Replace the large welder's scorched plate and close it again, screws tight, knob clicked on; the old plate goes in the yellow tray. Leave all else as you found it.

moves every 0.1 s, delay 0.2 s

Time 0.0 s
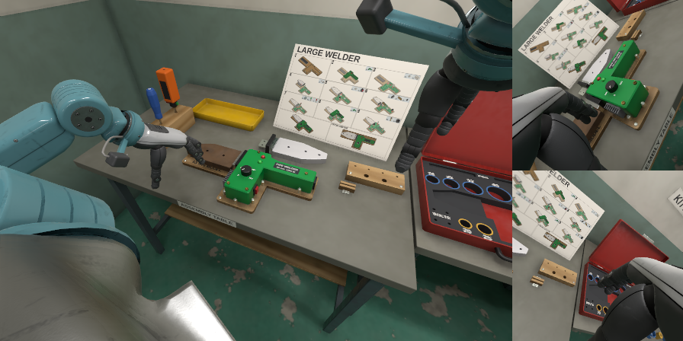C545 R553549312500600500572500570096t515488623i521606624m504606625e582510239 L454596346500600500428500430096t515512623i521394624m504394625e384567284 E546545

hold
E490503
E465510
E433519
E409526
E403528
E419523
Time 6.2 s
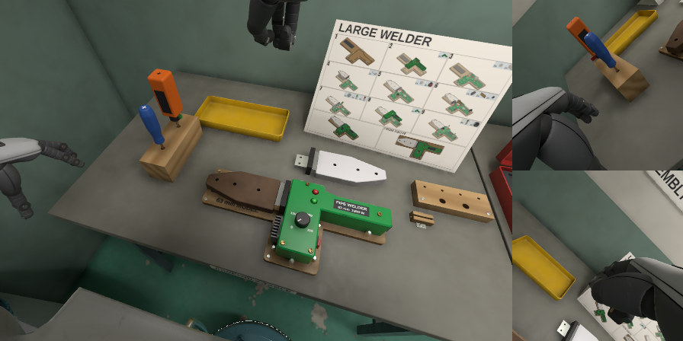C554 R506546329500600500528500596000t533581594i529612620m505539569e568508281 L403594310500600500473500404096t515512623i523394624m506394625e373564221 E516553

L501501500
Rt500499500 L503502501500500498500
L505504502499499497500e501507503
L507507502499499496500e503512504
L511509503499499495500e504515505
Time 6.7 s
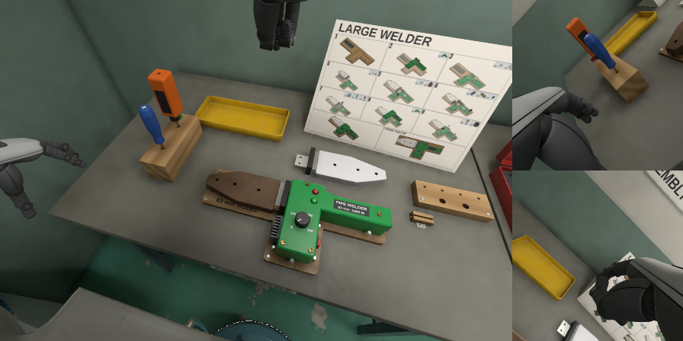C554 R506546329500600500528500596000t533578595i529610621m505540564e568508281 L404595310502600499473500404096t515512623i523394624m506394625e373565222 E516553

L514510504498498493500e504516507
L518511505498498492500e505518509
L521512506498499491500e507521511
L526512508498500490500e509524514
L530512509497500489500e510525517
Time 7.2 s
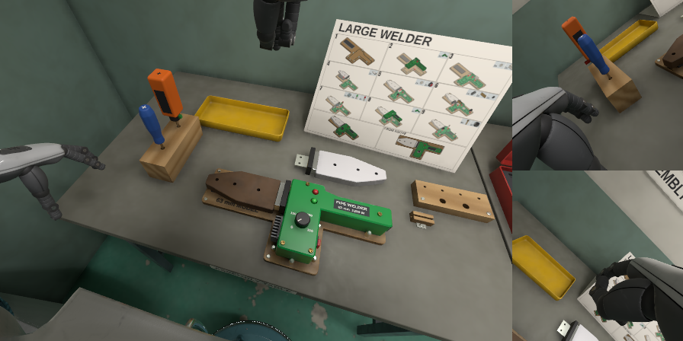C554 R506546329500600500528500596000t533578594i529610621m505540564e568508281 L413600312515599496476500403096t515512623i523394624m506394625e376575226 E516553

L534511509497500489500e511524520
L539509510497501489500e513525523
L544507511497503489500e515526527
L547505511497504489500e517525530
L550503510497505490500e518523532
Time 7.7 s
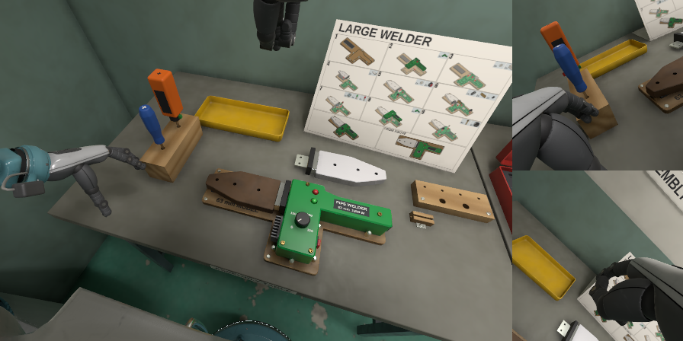C554 R506546329500600500528500596000t533578594i529610621m505540564e568508281 L434605318535593490474500404096t515512623i523394624m506394625e382588238 E516553

L553499509497506491500e519520535
L556496507497508492500e521516538
L557493504498509494500e522513540
L556491502499509495500
L555490500499509497500
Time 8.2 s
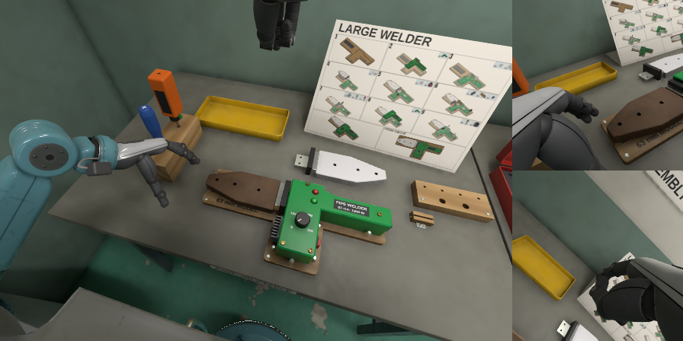C554 R506546330500600500528500596000t533578594i529610621m505540564e568508281 L463604322547586480461499408096t515512623i523394624m506394625e393598258 E516553

L553488497500510499500e523500544
L550488494501510501500e521495543
L546489493502509503500e521491542
L542490491503509504500e522488540
L537491490504508505500e521485538
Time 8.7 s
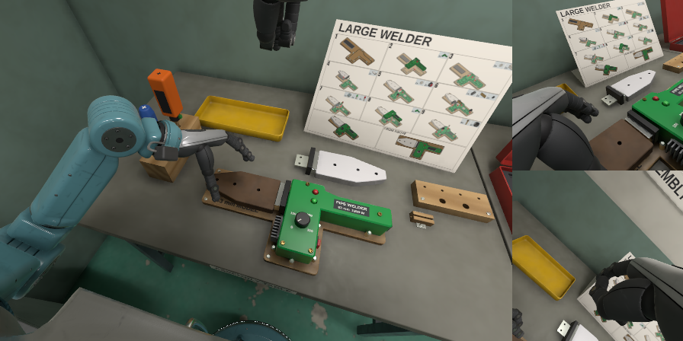C554 R506546329500600500528500596000t533578594i529610621m505540564e567508281 L491598319542586472446499416096t515512623i523394624m506394625e405598282 E516553

L533493491505507506500e520482535
L527496492506506508500e518478533
L522497492506506509500e516476530
L518499494507505508500e515476527
L514500497507503508500e513476524
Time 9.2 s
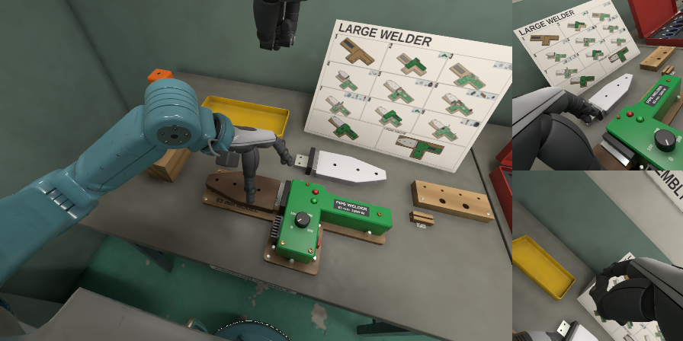C554 R506546330500600500528500596000t533578594i529610621m505540564e567508281 L507596315525594476435498424096t515512623i523394624m506394625e416587301 E516553

L510501499507502508500e512476521
L507502500508501508500e511476518
L504503501508501508500e509478515
L502502503507501507500e508479513
L501501504506500506500e506481510
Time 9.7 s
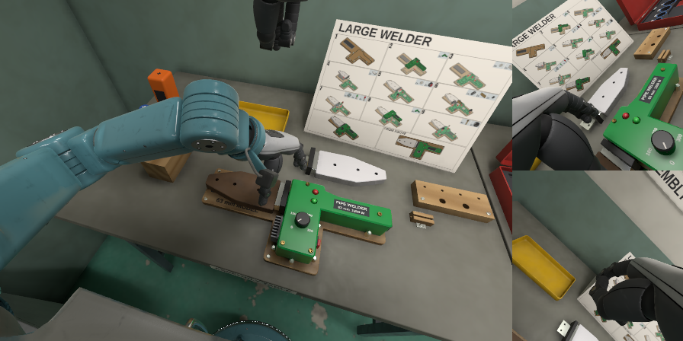C554 R506546329500600500528500596000t533578594i529610621m505540564e567508281 L512597315510599490433499426096t515512623i523394624m506394625e422574312 E516553

L500501504505500505500e505484508
L500501503505500504500e504487506
L499501503504499503500
L499500502e502494503
L500500501501500501500e500495503
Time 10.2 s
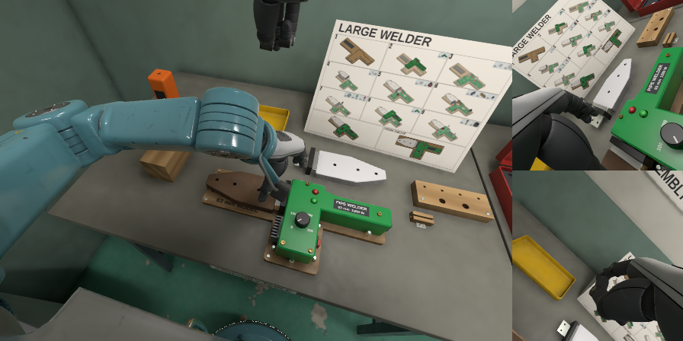C554 R506546330500600500528500596000t533578594i529610621m505540564e567508281 L511598317501600499433500426096t515512623i523394624m506394625e425567316 E516553

L500500501
hold
hold
R508512492501494501500 Lt500499500i500505501m500502500
R518525483503487502500 Lt500493501i500510501m500507500
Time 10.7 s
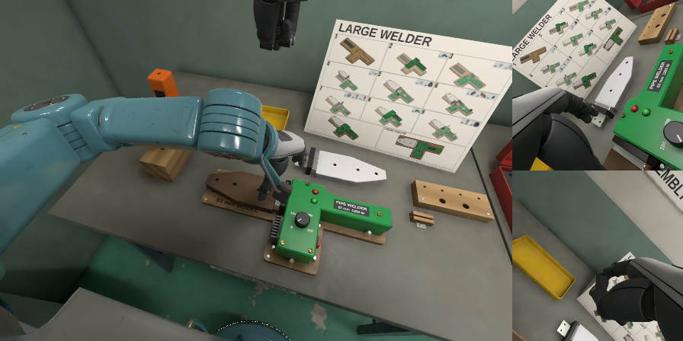C554 R506546329500600500528500596000t533578594i529610621m505540564e568508281 L511597317500600500433500426096t515512623i523394624m506394625e425565317 E516553

R528534474505479503500 Lt500488501i501514501m500512500
R532537469506473503500 Lt500485501i501512500m500512500
R532537467506469503500 Lt500487500i500511500m500512500
R531535468506468504500e566537462 Lt500488500i500511500m500512500
R529533471506468504500e559536454 Lt500494500i500504500m500511500
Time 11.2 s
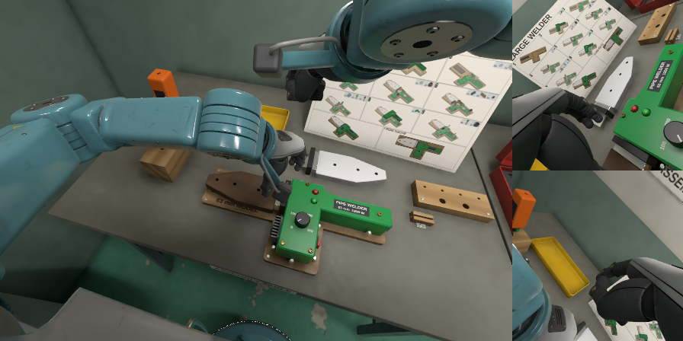C554 R519563316494599509487491599000t533578594i529610621m505540564e598522273 L511597317500600500433500426071t515496624i524412626m506408625e425565317 E516553

R528531472506469504500e552536447 Lt500494500i500504500m500505500
R526532474506469503500e542531445 Lt500499500i500501500m501500500
R525533476506469503500 L501500498t500491499i500505499m500503499
R521531481505472504500 L505498492t500499500i500501500m500502500
R517528485505476504500e513506468 L510495485t500494500i500504500m500504500
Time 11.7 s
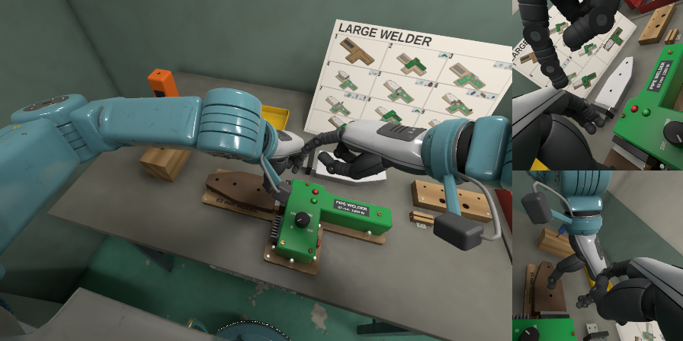C554 R533581302481597513436478573000t533578594i529610621m505540564e624539246 L512597317500600500433500426054t515487624i524420625m506417625e425565317 E516553

R515528488505478503500e507505479 L514493481t500502500i500499500m500501500
R514532490505479502500e504517485 L517492476i500499500
R512538491505479502500e501531489 L519491471m500499500
R509538492505481502500e498533494 L517498475
R505534496503487501500 L511510484
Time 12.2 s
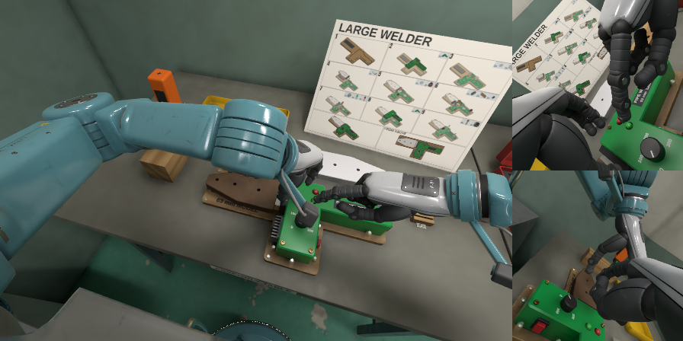C554 R541598295470595511414468539000t533578594i529610621m505540564e628548234 L519594306500600500433500426051t515486624i524420625m506420625e439565318 E516553

R501525499502493500500 L505515492
R499511500501497500500
hold
R500500500
hold
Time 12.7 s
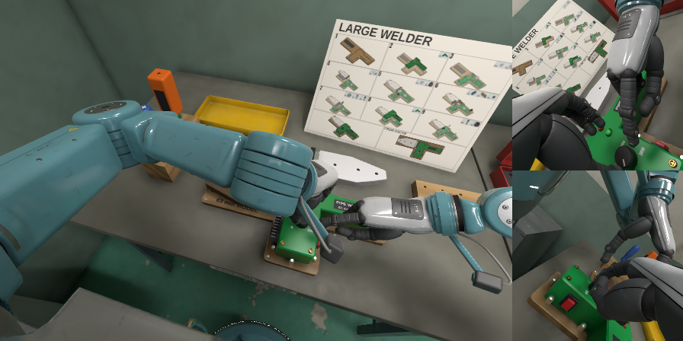C554 R542608293467594510410466527000t533578594i529610621m505540564e627556234 L522597301500600500433500426052t515487624i524420625m506420625e443568317 E516553

R500503500 L500504500t500495500i500505500m500505500
R501507500 L501510500
R501511500 L501516500t500495500i500505500
R500513500 L500518500t500496500i500505500m500505500
R500513500 L499517500t500496500i500505500
R500512500 L500514500i500505500m500504500
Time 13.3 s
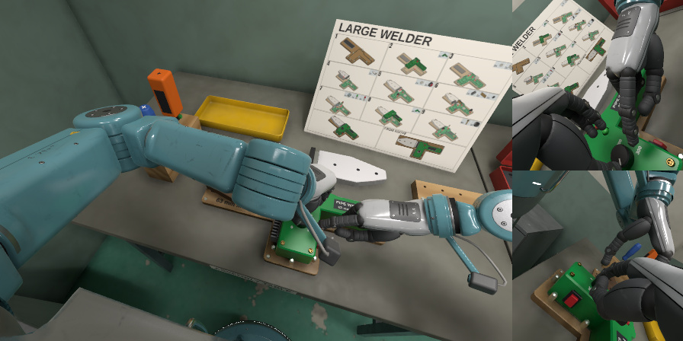C554 R542612293467594510410466527000t533578594i529610621m505540564e626558234 L523602301500600500433500426042t515482624i524425625m506425625e442571316 E516553

R500511500 L500510500t500497500i500505500m500504500
R500509500 L500507500t500497500i500505500m500504500
R500508500 L500504500t500497500i500505500m500504500
R500508500 Lt500502500i500505500m500504500
R500507500 Li500505500m500504500
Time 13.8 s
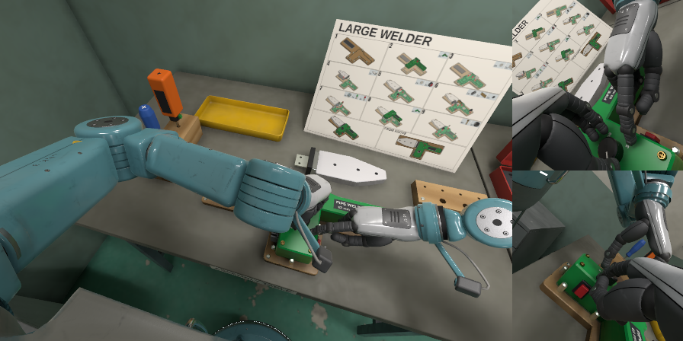C554 R542617293467594510410465526000t533578594i529611621m505540564e626560234 L523608301500600500433500426031t515478624i524433625m506431625e441574315 E516553

R500506500 L500501501i500505500m500504500
Ri499496502 Li500505500m500504500
Ri499495502 Li500501500m500504500
Lm500504500
Ri499494503 Lm500505500
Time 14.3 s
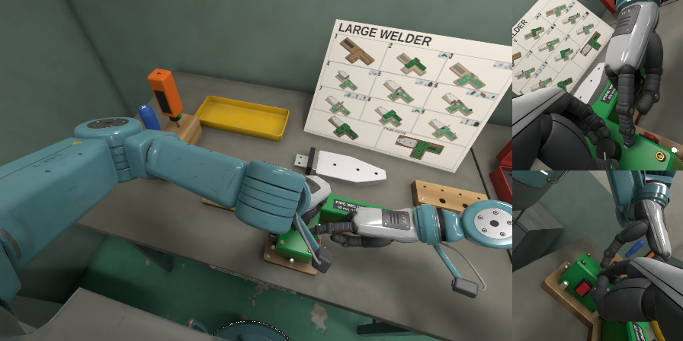C554 R542618294465593510411464526000t533578594i529614620m505540564e625561234 L523608301500600500433500426027t515480624i524440626m506437625e441574315 E516553

Ri499494503 Lm500505500
Ri499493503 Lt500490499i499505499m500503499
Ri498492503 L500499500t502475494i498512496m500508495
Ri498491503 L500497500t503462487i497518493m499514491
Ri498491504 L500494500t503468490i497515494m499514493
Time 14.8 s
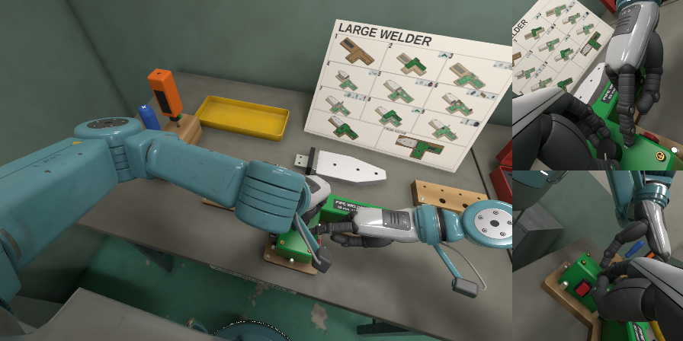C554 R542618294465593510411463526000t533578594i529613620m505540564e626561234 L523608301500600500433500426023t515479624i524440626m506441626e441574315 E516553

Ri499490504 L500493500t503468489i497517493m499515492
L500493501
Ri499491503 L500492501t503466488i496518493m499517492
Ri498491503 L500489500t504462485i495519492m498519491
Ri498490503 L500491500t505459482i494521490m497520489e502492503
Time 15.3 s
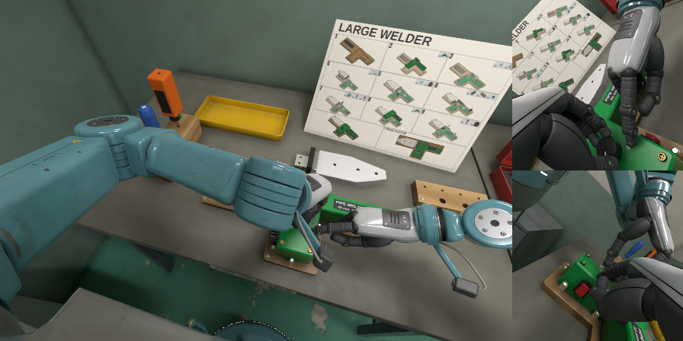C554 R542618294464593510411463526000t533578594i529612621m505540564e626561233 L522606301500600500433500426021t515477624i526441625m507441625e441572315 E516553

L500492501t505457481i495522490m497522488
Ri498489504 L500492500t505463485i494518492m496519489
L500493500t505468489i494515494m496517491
hold
Ri499488504 Lm498516492
